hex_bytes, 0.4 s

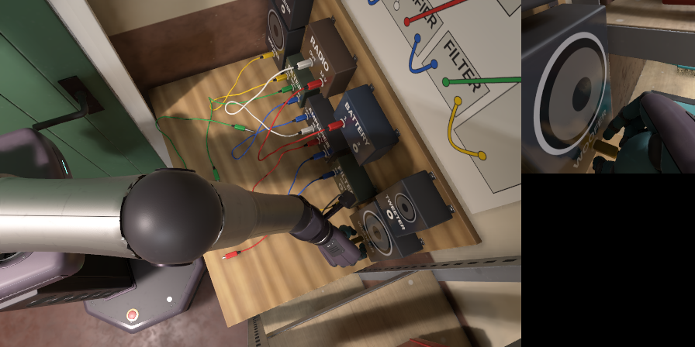R 264 795 89, 55 78 30, 47 1 -88, 11, tips 14 28 124, 15 66 125, 6 42 72, -10 42 63, -21 39 57. Base. Camera 892, 4 95 30, 100 -4 0

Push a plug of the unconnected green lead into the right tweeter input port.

7007745A87F57FD80AE3D8008008008008008008008008008017F480E7FD80280D800800800
